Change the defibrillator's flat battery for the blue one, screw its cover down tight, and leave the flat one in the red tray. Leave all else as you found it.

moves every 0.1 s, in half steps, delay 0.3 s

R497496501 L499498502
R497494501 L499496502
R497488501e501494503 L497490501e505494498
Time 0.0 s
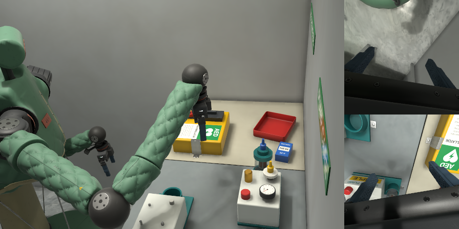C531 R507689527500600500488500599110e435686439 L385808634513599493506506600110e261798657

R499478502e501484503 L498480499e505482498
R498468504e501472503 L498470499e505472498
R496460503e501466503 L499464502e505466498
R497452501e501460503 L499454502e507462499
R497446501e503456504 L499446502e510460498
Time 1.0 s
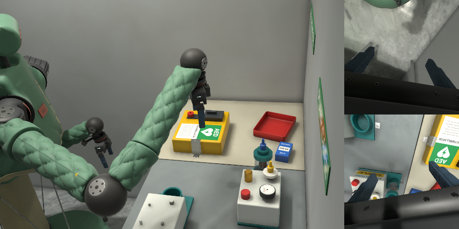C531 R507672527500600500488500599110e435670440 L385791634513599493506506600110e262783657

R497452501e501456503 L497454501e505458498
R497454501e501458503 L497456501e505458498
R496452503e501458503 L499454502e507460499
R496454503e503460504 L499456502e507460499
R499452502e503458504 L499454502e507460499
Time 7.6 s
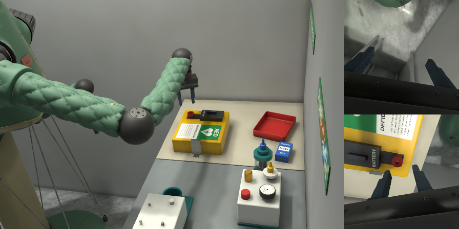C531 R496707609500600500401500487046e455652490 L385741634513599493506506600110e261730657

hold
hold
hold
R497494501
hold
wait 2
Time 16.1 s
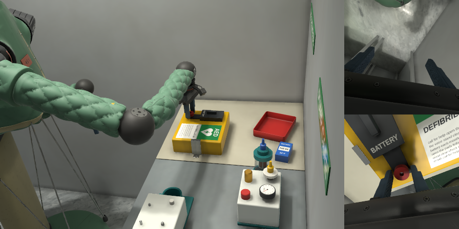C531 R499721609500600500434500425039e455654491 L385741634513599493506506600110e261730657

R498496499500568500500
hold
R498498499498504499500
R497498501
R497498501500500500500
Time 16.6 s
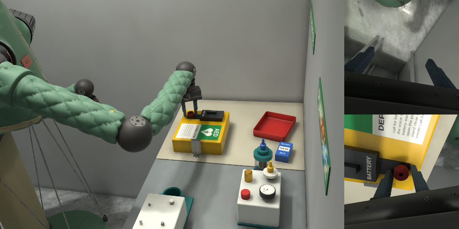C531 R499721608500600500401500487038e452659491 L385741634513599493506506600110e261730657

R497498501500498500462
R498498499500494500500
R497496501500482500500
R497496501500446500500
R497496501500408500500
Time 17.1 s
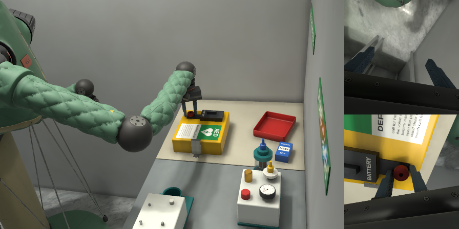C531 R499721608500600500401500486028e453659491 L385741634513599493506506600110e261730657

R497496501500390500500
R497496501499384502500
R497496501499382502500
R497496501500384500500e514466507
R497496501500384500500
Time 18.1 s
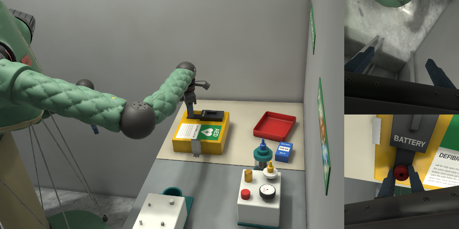C531 R499721608500600500536500407028e457645491 L385741634513599493506506600110e261730657

R496496503498386499500
R496496503498382499500
R496496503498384499500
R496496503500386500500e508476511
R496496503500382500500
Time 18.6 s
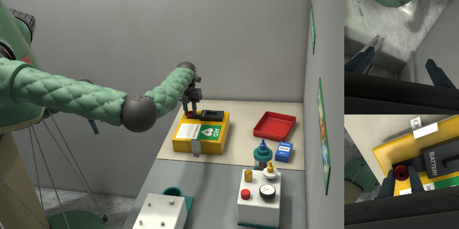C531 R499721608500600500599500484028e459639491 L385741634513599493506506600110e261730657

R496496503500382500500
R496496503500386500500
R496496503500384500500
R496496503500384500500
R496496503500384500500
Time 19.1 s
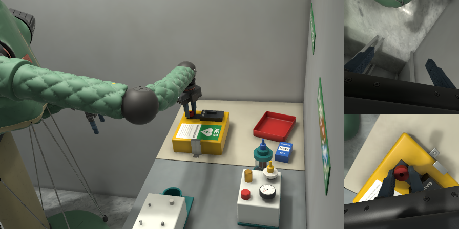C531 R499721608500600500565500576028e461634492 L385741634513599493506506600110e260730657

R495496502500386500500
R495496502500384500500e506480507
R495496502500386500500
R495496502500392500500
R495496502500430500500
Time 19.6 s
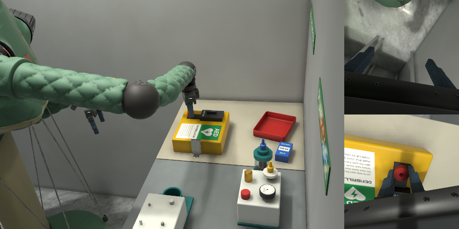C531 R499721608500600500468500595028e462629494 L385741634513599493506506600110e260730657

hold
hold
hold
R497496501500500500500
hold
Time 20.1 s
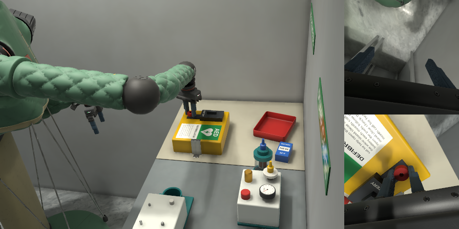C531 R499721608501600500425501566028e462627494 L385741634513599493506506600110e261731657

L500498500
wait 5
R497496501500506500510
R496496500502518501500
R496496500502554501500
R496496500500592500500
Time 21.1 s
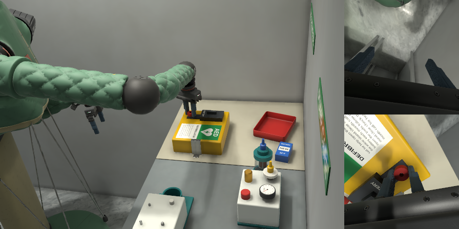C531 R499721608501600500426501568028e462627494 L385741634513599493506506600110e261731657

R497496501500612500500
R500498500500614500500
R500498500500614500500
R498498499500618500500e498516504
R498496499500614500500
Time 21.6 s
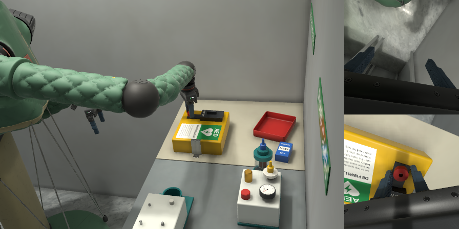C531 R498721608500600500492500600038e462630493 L385741634513599493506506600110e261731657

R497496501500616500500
R497498501500614500500
R498498499500614500500
R498498499500614500500
R498496499500616500500
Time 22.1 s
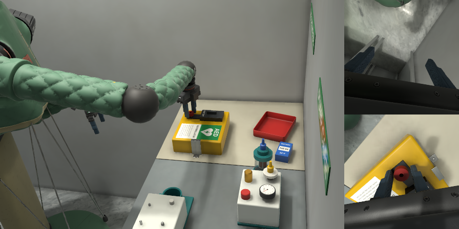C531 R498721609500600500583500557038e461635493 L385741634513599493506506600110e261731657

R496498500500616500500
R498496499498614499500e495522502
R497498501498616499500
R499498502500614500500
R497498501500616500500
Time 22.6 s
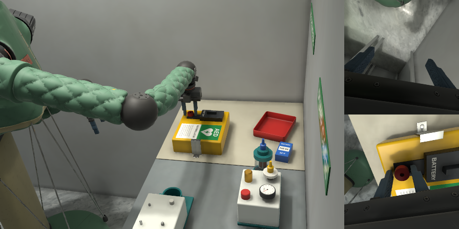C531 R498721608499600500591500458038e459641492 L385741634513599493506506600110e261731657

R498498499500614500500e495522502
R498496499498616499500
R498496499498616499500
R497498501500616500500 L497498501
R497498501501616498500
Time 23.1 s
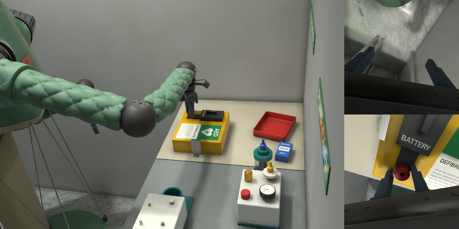C531 R499720608499600500512500401038e457646491 L385741634513599493506506600110e261731657

R497496501498614499500
R497498501500606500500
R499498502500570500500
hold
hold
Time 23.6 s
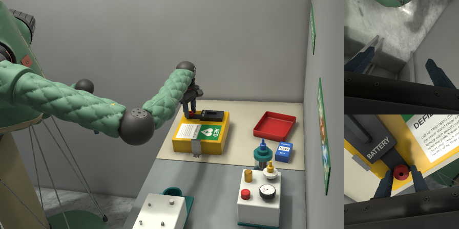C531 R499720609500600500422500438038e455654491 L385741634513599493506506600110e261731657

hold
R498496499500494500462
R498496499500482500500
R498496499500446500500
R498496499501408498500e512470503
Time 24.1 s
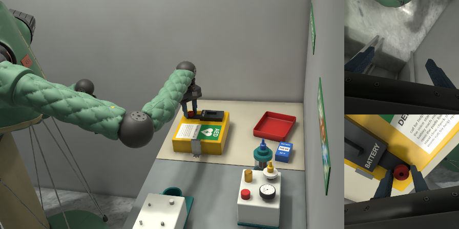C531 R498721609500600500415500447032e454655491 L385741634513599493506506600110e261731657

R498496499501388498500
R498496499500386500500
R499496502500384500500
R499496502501382498500
R499496502501384498500
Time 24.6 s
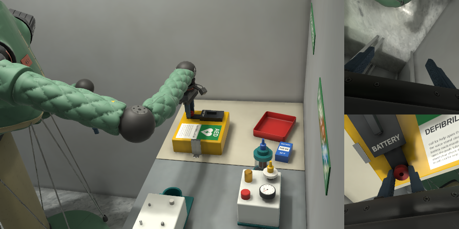C531 R498721608499600500475500403029e456649491 L385741634513599493506506600110e261731657

R499496502500384500500
R499496502502386501500
R498496504503386499500
R498496504503384499500e509476509
R498496504502384501500
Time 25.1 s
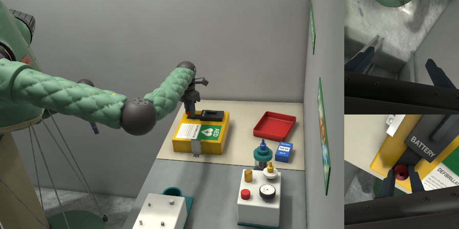C531 R498720608499600500570500429029e458642491 L385741634513599493506506600110e261731657

R497496505502384501500
R497496505502384501500
R496496505502384501500
R496496505502386501500
R496496505500384500500
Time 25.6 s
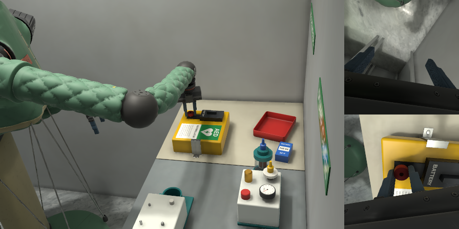C531 R499720608500600500597500525029e460636492 L385741634513599493506506600110e261731657

R496496505500382500500
R494496504499382502500e507484514
R494496504499384502500
R494496504499384502500
R495496502499384502500
